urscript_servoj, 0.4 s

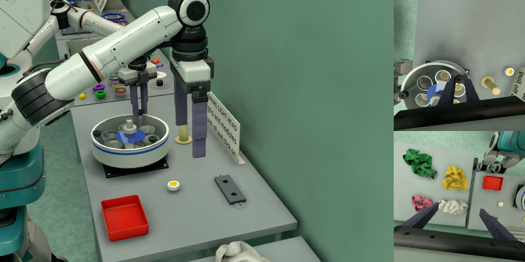R joints 145 44 -126 58 -61 115 -172, 462 -423 403, 0 0 -100, 0 100 0, 128. L joints 123 50 -126 101 -71 78 155, 465 285 128, 0 0 -100, 92 39 0, 24. Torso joints 365. Camera 246 -1251 866, 24 85 -47, 96 -27 0
servoj([2.5326, 0.7613, -2.1933, 1.0047, -1.0707, 2.0085, -3.0002]) # right
rq_move(0) # right
servoj([2.1480, 0.8730, -2.1979, 1.7571, -1.2391, 1.3545, 2.7057]) # left
rq_move(206) # left
set_torso([0.365])

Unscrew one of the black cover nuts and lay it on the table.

servoj([2.5342, 0.7610, -2.1929, 1.0073, -1.0701, 2.0088, -2.9976]) # right
servoj([2.1872, 0.9487, -2.1841, 1.7852, -1.2484, 1.4160, 2.5329]) # left
rq_move(226) # left
